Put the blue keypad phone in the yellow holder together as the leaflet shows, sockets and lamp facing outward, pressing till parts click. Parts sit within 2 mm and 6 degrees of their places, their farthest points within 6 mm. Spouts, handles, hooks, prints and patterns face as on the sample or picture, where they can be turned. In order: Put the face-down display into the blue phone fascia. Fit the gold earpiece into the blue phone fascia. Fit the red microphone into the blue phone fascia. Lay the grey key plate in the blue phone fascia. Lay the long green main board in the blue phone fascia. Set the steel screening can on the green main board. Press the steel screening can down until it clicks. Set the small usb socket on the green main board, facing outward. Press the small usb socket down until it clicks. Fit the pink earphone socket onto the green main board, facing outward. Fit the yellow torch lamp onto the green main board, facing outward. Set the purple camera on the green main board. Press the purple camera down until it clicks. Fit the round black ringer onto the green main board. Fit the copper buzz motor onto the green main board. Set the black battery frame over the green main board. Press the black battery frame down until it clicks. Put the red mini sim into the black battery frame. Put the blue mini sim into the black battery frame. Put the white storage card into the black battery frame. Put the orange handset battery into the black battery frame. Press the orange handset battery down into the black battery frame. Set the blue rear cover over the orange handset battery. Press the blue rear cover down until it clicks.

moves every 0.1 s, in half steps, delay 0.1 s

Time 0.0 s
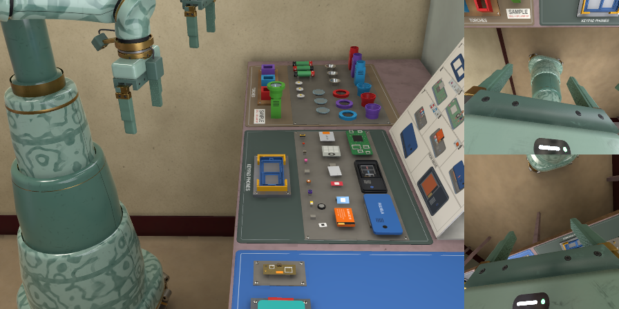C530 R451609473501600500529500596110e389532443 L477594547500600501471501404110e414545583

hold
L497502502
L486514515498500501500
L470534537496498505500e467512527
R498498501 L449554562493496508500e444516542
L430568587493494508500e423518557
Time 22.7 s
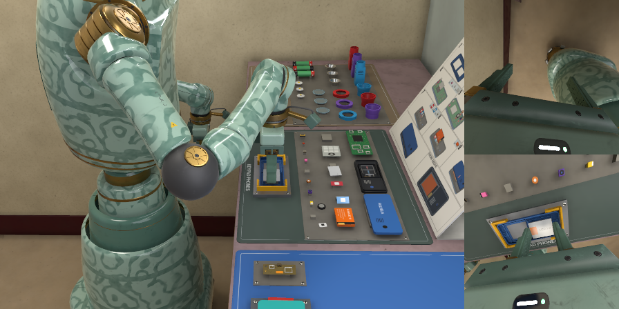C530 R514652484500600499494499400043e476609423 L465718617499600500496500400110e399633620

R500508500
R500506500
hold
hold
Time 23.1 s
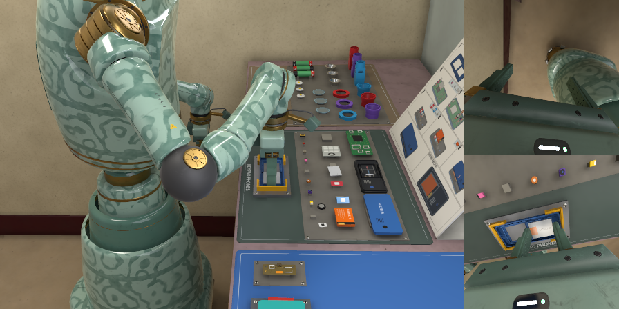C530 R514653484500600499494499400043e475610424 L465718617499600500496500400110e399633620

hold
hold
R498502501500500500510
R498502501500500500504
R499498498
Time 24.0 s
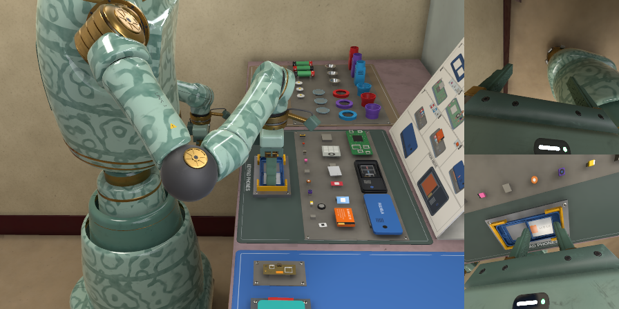C530 R514652484500600500491500400047e476609423 L465718617499600500496500400110e399633620

R529472563500558500500
R541480589498570501500
R545488601498578501500
R546494603499582498500e574488590
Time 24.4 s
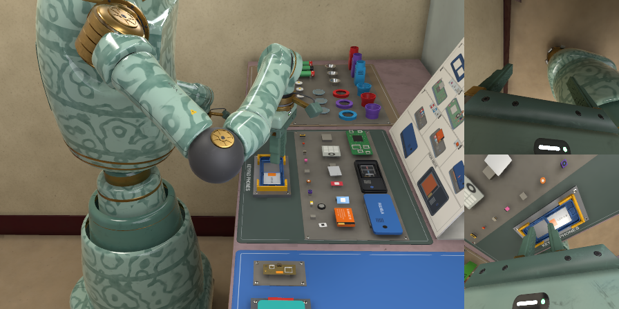C530 R519647496500600500453500412025e489605432 L465718617499600500496500400110e399633620

R546498603500584497500e563492593
R546502603502584499500e554490594
R544508600500580500500e544490594
R539512590500574500500
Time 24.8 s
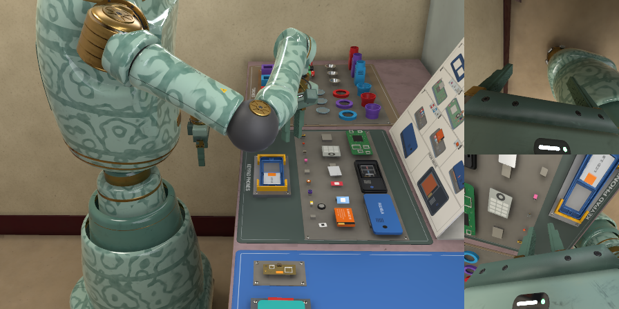C530 R529646517500600499411499454025e504602451 L465718617499600500496500400110e399633620

R532516573500566497500
R522520551500552497500
R511524524502532499500
R502520509502516499500
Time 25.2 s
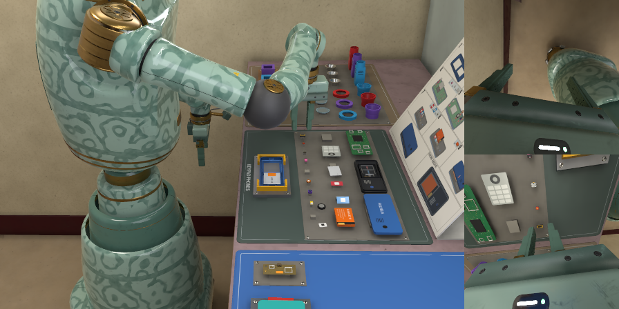C530 R536649532500600498400500499025e509600466 L465718617499600500496500400110e400633620

R500510503
hold
hold
hold
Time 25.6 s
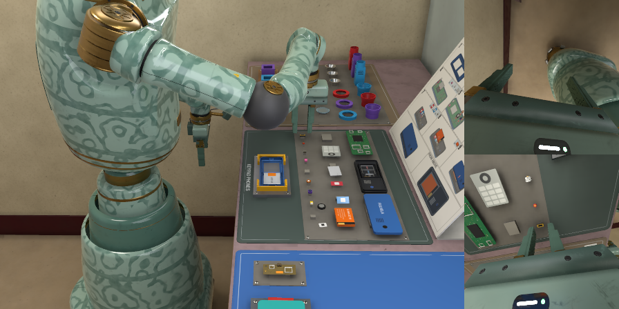C530 R536652534500600499400500506025e509602468 L465718617499600500496500400110e400633620

hold
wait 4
R500504500
R503508500500498500500
R501508502
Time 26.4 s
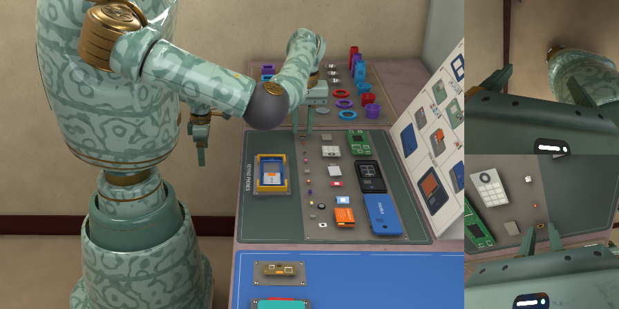C530 R537653534500600499400500506025e509602467 L465718617499600500496500400110e400633620

R501506502
R500504500
R499504498
hold
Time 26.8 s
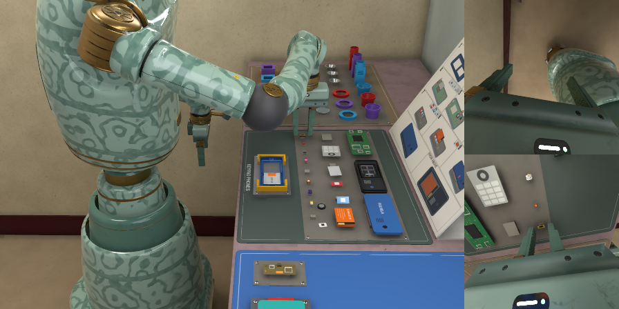C530 R537654534500600499400500505025e508603468 L465718617499600500496500400110e400633620

hold
R500498500
R500498500500500500486
hold
hold
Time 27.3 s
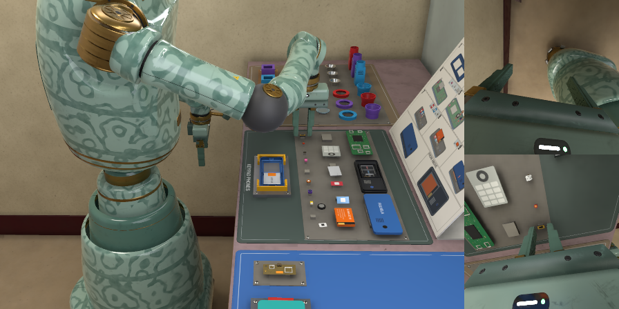C530 R537654534500600499400500505013e508603468 L465718617499600500496500400110e400633620

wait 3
R500494500
R499488498
R496480491
R490472480
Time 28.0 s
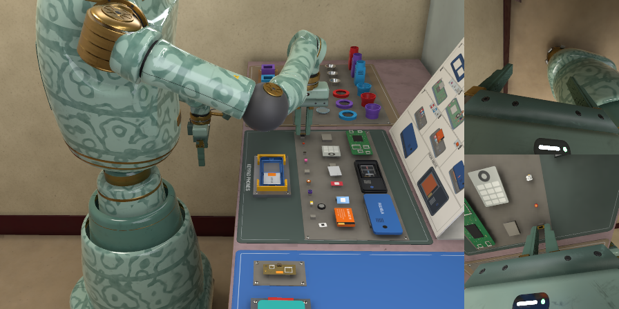C530 R537653534500600499400500505013e508602468 L465718617499600500496500400110e400633620

R481470454
R471472427e484488425
R464480410
R459486404
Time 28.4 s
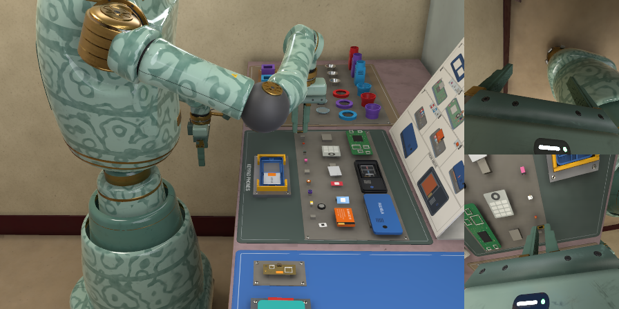C530 R533647525500600499400500505013e507599458 L466718617499600500496499400110e400633620

R458492402
R458496402
R458498399500502503500e437496407
R459502401e429498413
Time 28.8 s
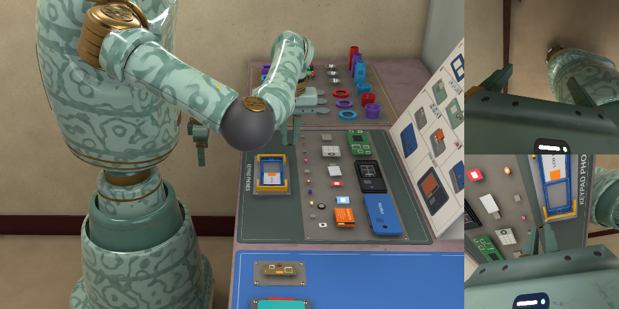C530 R524645503501600500400501505013e495597433 L465718617499600500496499400110e400633620

R459506404
R462510411
R470514425
R478518444
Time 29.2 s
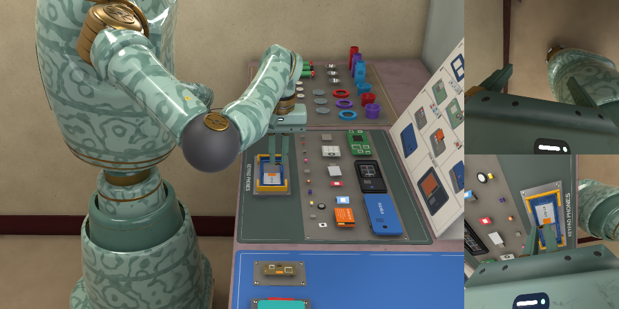C530 R517646486500600500400500506013e483596422 L465718617499600500496500400110e400633620

R486520468
R492520486500500500500
R498514497
hold
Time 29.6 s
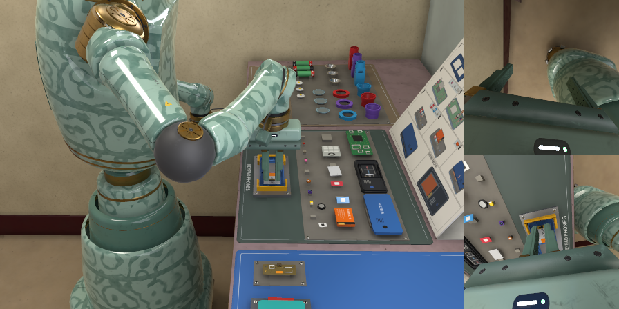C530 R513651477500600500400500506013e475596416 L465718617499600500496500400110e400633620

hold
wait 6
R500502500
R503506500
R501508502
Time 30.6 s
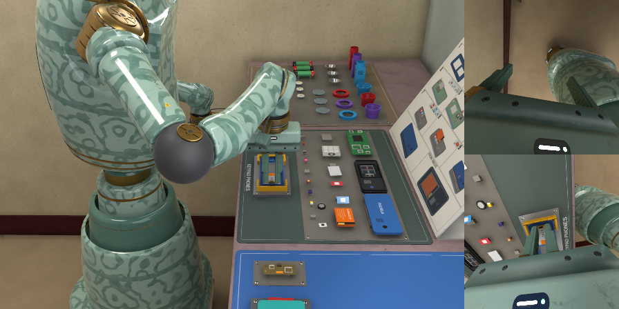C530 R513651478500600500400500506013e475596416 L465718617499600500496500400110e400633620

R500508500
R499508498
R500508500
hold
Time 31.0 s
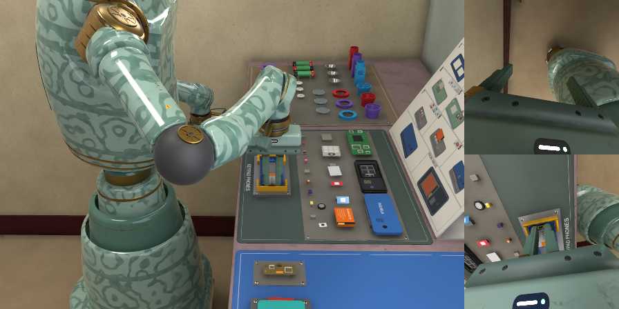C530 R514653478500600500400500506013e475597417 L465718617499600500496500400110e400633620

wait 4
R498500501
R500498500
R500496500
hold
R500500500
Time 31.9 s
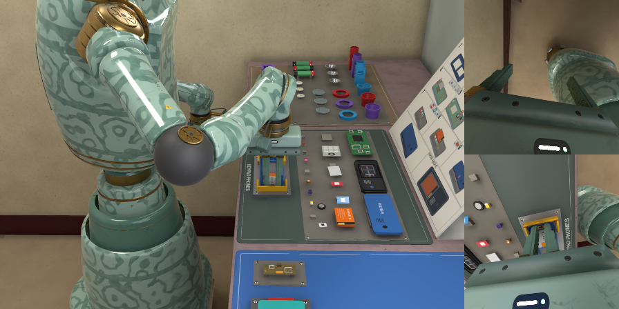C530 R514653478500600500400500506013e475598417 L465718617499600500496500400110e400633620

R500504500
hold
hold
hold
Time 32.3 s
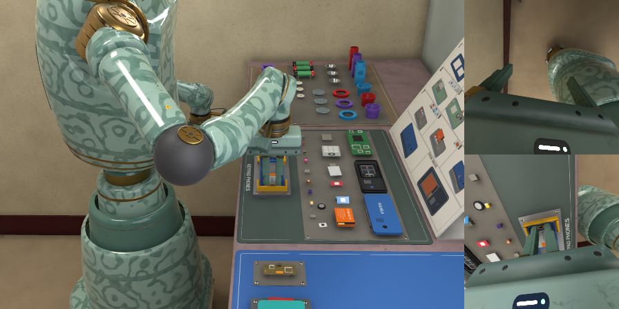C530 R514653478500600500400500506014e475598417 L465718617499600500496500400110e400633620

R500498500
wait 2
R498498501
R498500501
R500502500
R500502500
hold
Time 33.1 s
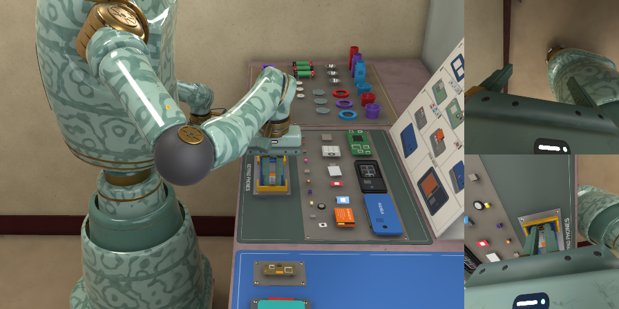C530 R514653478500600500400500506013e475598417 L465718617499600500496500400110e400633620

hold
R500498500
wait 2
R497498500
R497500500
R499502498
R500502500
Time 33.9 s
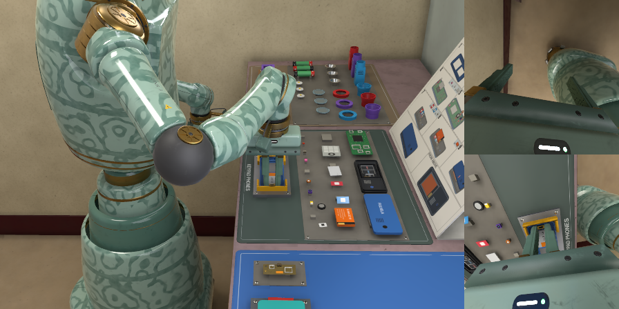C530 R514653478500600500400500506013e475598417 L465718617499600500496500400110e400633620

hold
hold
hold
R500498500
hold
hold
hold
R499502498
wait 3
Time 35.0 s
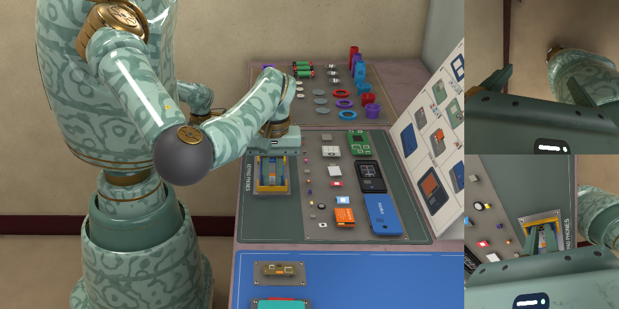C530 R514653477500600500400500506013e475598417 L465718617499600500496500400110e400633620

R500498500
hold
R501498502
R501498502
R501500502
R500502500
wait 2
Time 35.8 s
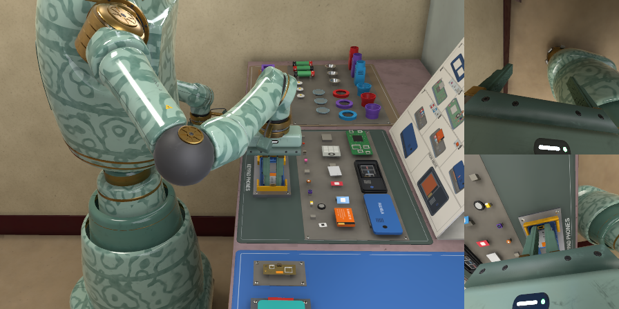C530 R514653478500600500400500506013e475598417 L465718617499600500496500400110e400633620

hold
hold
R500498500
hold
R499498498
R497500500
R498502501
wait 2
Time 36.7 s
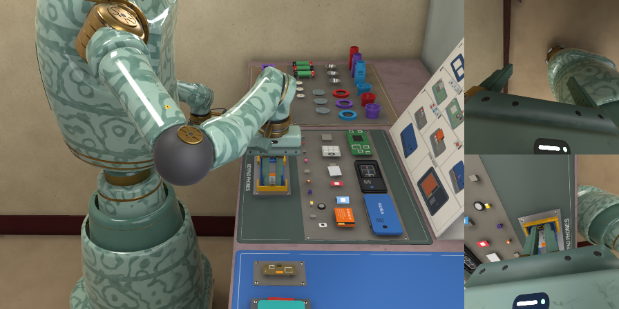C530 R514653477500600500400500506013e475598417 L465718617499600500496500400110e400633620

hold
R500500500500500500504
hold
R500498500
